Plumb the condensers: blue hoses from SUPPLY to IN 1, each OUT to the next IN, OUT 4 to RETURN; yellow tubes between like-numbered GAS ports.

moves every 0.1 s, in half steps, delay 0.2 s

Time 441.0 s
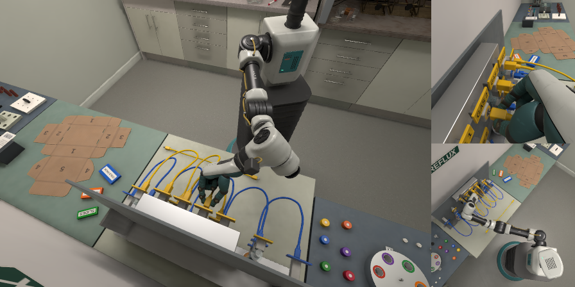C555 R490628294472576441410500543002t513534624i516558626m507545563r490543555l478542551e537634378

R502496501t499499500i500501500
R503496508499492502500t499497500i499503500
R506496516499484502500t499495500i499504500
R507496523498478499500t501494500i499507499m500499505r500498504l501498504
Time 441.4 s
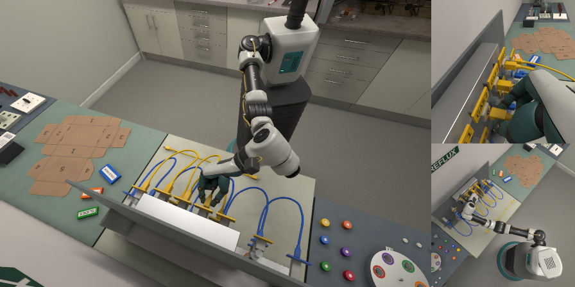C555 R490628294473576441409500541005t512532624i516560626m507545563r490543555l478542551e537636378

R507494525498476499500t502497500m500499504r500499503l500499503
R507496523498478499500i500503499m500499508r500498506l501498505
R508498521500480500500t502507500i501495500m499500508r500498508l501499506
R507498514500486500500t501506500i500496500
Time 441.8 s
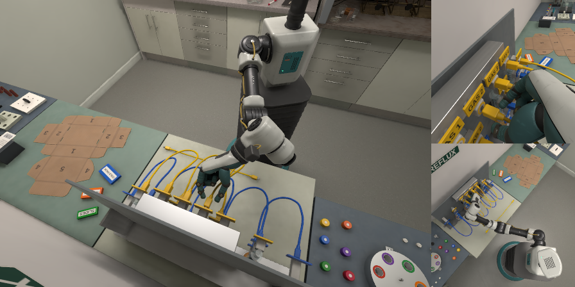C555 R492628298482575436404500526013t513527624i515567625m507544567r490542559l478540554e535645381

R503496508t501505500i500496500
R503496503499498502500t500504500i500496500m500500501
Rt500504500i500496500
Rt500504500i500495500
